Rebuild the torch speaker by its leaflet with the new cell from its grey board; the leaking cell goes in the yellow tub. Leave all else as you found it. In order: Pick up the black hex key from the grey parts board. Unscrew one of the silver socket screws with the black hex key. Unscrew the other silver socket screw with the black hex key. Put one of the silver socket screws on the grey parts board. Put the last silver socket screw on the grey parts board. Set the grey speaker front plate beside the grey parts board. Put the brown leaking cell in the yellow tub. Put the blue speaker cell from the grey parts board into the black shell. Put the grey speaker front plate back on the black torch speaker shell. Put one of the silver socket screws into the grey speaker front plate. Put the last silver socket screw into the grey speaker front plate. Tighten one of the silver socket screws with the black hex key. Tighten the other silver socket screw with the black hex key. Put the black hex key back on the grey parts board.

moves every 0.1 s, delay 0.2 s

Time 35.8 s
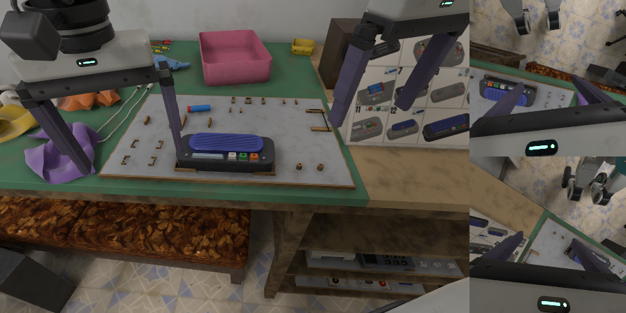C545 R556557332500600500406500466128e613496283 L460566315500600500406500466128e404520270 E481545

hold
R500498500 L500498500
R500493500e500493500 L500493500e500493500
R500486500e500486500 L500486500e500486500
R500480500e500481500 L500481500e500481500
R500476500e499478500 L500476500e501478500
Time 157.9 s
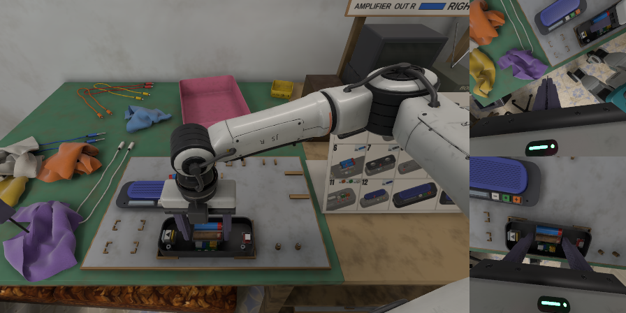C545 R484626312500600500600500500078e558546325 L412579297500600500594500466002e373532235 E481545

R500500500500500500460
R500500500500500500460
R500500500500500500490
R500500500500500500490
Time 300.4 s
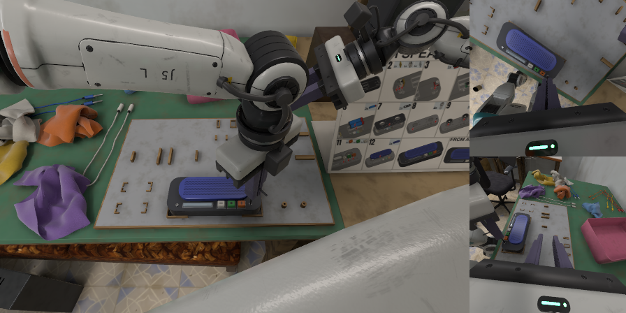C555 R516585343422563504502496600026e625539291 L509604303500600500580500560002e439518283 E479554

L499501500500555500500
L499501500500555500500
L499501500500555500500
L499501501499555500500
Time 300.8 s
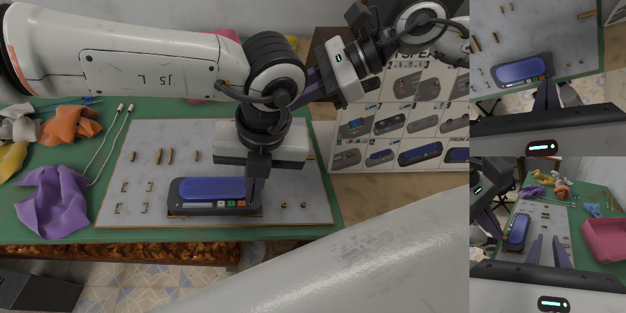C555 R516585343422563504502496600026e625539291 L509604303500600500598500482002e438521283 E479554

L499501501499555500500
L499501501500555500500
L499501501500555500500
L499501501500555500500
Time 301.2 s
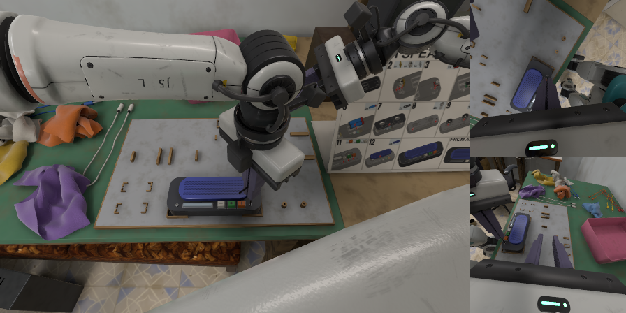C555 R516585343422563504502496600026e625539291 L508604303500600500554500416002e437524284 E479554

L500501501500555500500
L500501501500555500500
L500501501500555500500
L500501501500555500500
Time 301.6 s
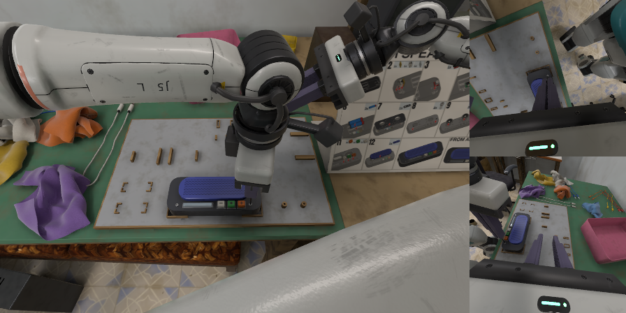C555 R516585343422563504502496600026e625539291 L508604303500600500475500403002e436527284 E479554

L500501501500555500500
L500501501500554500500
L501501501500554500500
L501501500500555500500
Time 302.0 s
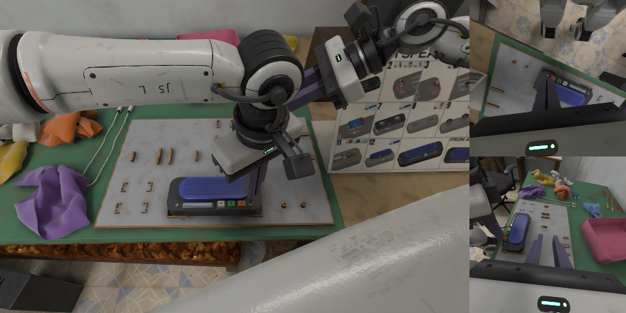C555 R516585343422563504502496600026e625539291 L508604304500600500412500453002e436529284 E479554

L501501500500555500500
L501501500500553500500
L501501500500548500500
L500501500501541500500
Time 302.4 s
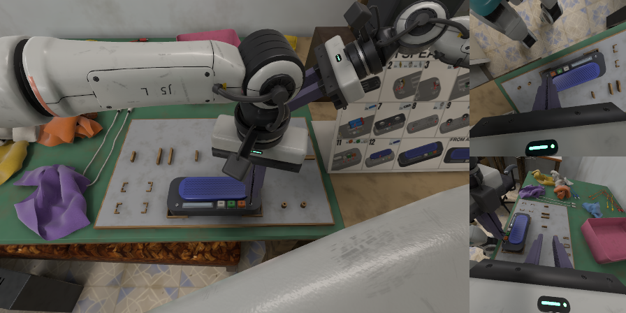C555 R516585343422563504502496600026e625539291 L509604304500600500406500533002e436530284 E479554

L500501500501531500500
L500500500500520500500
L500499500500505500500
L500497500500493500500
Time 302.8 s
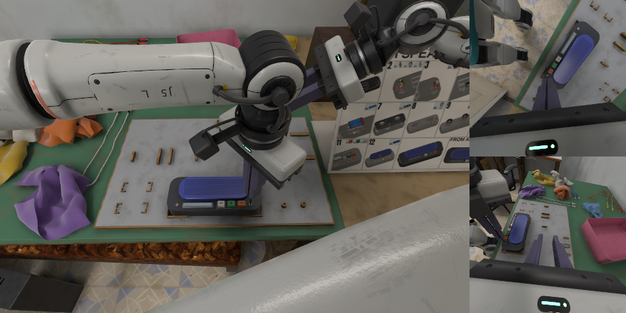C555 R516585343422563504502496600026e625539291 L509604304500600500437500577002e436531284 E479554

L500495501500488500500
L500496501500488500500
L500498500500488500500
L500500500500485500500
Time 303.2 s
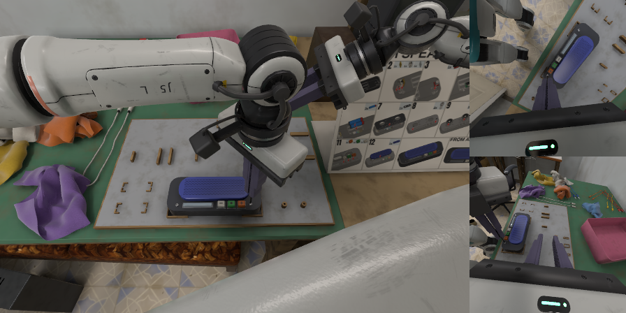C555 R516585343422563504502496600026e625539291 L509603304500600500430500571002e436531284 E479554

L500500500500471500500
L499500500500455500500e501495500
L499500500500447500500
L499501500500445500500
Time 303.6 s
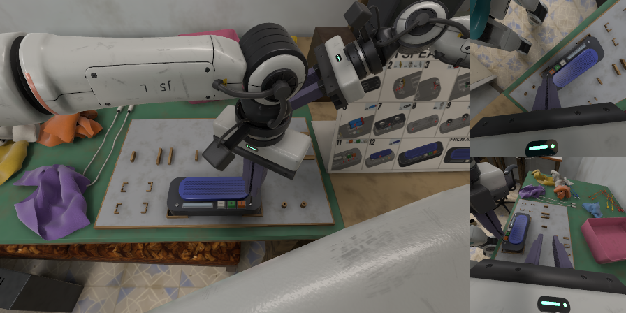C555 R516585343422563504502496600026e625539291 L509602304500600500409500542002e436530284 E479554

L499501500500446500500
L499500500500446499500
L500499499500445499500
L499500499500445500500
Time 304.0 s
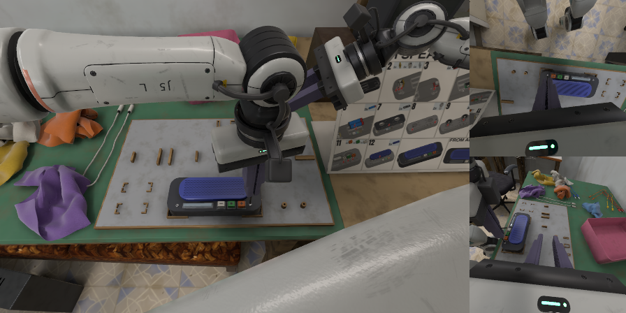C555 R516586343422563504502497600026e625539291 L508603304500600500407500463002e437528284 E479554

L500500499500446500500e501492499
L500500500500446500500
L500500499500446500500
L500500499500445500500
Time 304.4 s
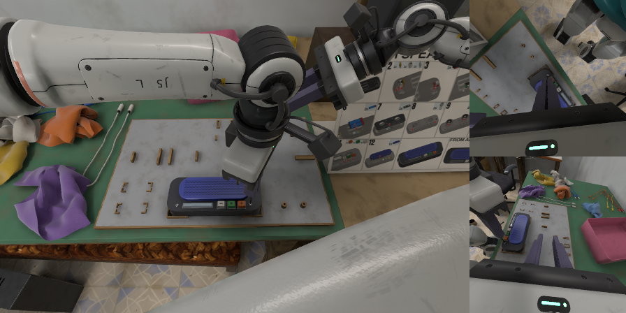C555 R516585343422563504502497600026e625539291 L508603304500600500464500407002e436526284 E479554

L500500499500445500500
L500500499500446499500
L500500499500446500500
L501500500500445500500
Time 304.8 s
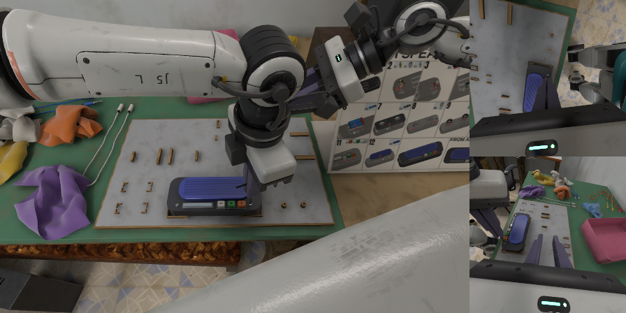C555 R516585343422563504502496600026e625539291 L508603303500600500544500410002e437523283 E479554

L501500500500445500500
L501500499500446500500
L501500500500446500500
L501500500500445500500
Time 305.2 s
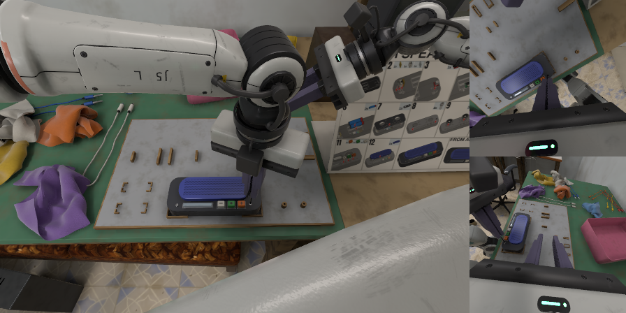C555 R516585343422563504502496600026e625539291 L508603303500600500596500471002e437521283 E479554

L501500500500445500500
L501500500500446500500e505487497
L500499500500446500500
L500500501500448500500
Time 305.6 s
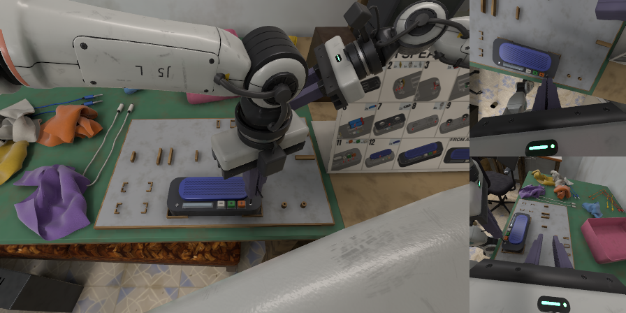C555 R516585343422563504502497600026e625539291 L509603303500600500586500551002e439518283 E479554

L501503501500460500500
L500506501500474500500
L500504500500487500500
hold
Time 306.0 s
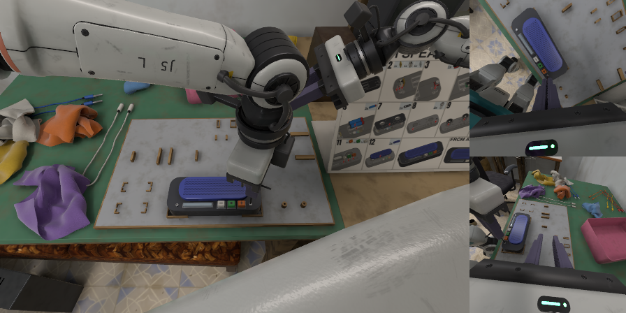C555 R516585343422563504502496600026e625539291 L509603303500600500536500593002e441513281 E479554

hold
L500501500500523500500
L500501500500546500500
L499501500500554500500
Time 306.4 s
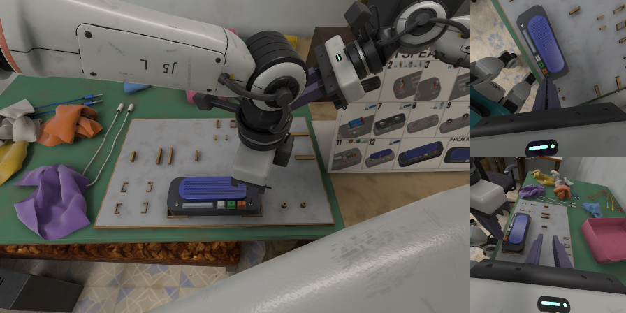C555 R516585343422563504502496600026e625539291 L509604303500600500533500594002e441513281 E479554

L499501500500555500500
L499501500500555500500
L499501500500554500500
L499501500500554500500
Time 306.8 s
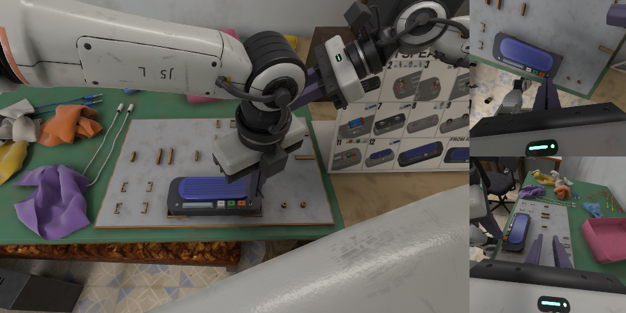C555 R516585343422563504502496600026e625539291 L509604303500600500591500542002e439517282 E479554

L499501500500555500500
L499501500500555500500
L499501501500554500500
L499501501499554500500
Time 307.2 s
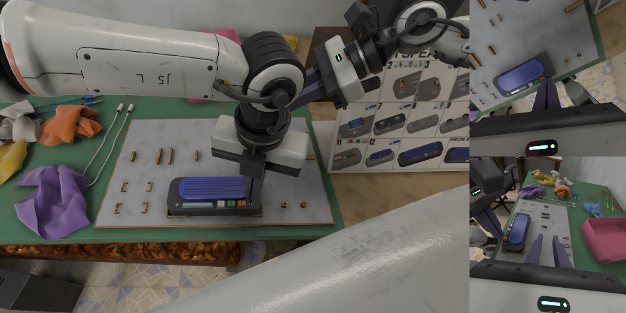C555 R516585343422563504502496600026e625539291 L508604303500600500592500462002e438520283 E479554

L499501501499555500500
L499501501500555500500
L500501501500554500500
L500501501500554500500
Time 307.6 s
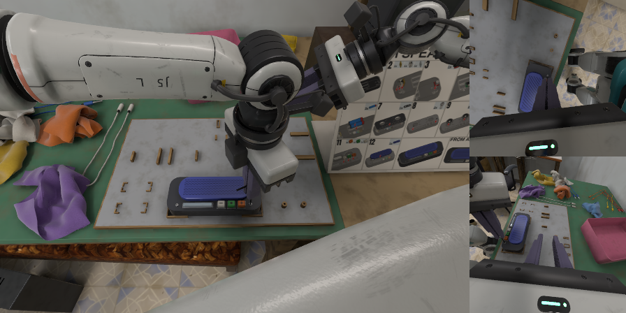C555 R516585343422563504502496600026e625539291 L508604303500600500535500406002e437524284 E479554

L500501501500555500500
L500501501500555500500
L500501501500554500500
L500501501500554500500
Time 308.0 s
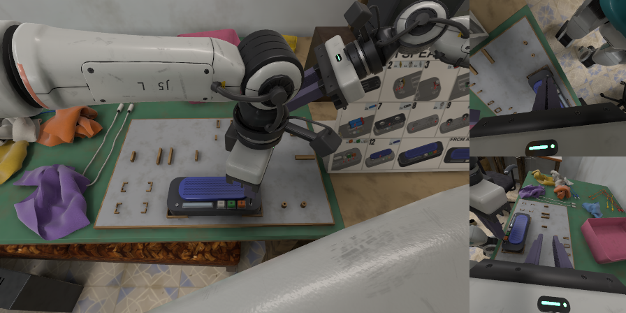C555 R516585343422563504502496600026e625539291 L508604304500600500455500411002e436526284 E479554

L501501501500554500500
L501501501500554500500
L501501500500555500500
L501501500500555500500
